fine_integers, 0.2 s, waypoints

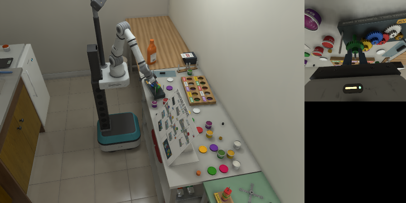R 388 -338 129, 49 5 -87, -12 99 -1, 20. Base. Camera 25 -1991 1462, 14 73 -67, 98 -18 1
38828,-33834,12887,-1675,26253,315,1953,0,0,0

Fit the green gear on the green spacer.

38954,-33775,11988,-1683,26270,341,1586,38,0,2
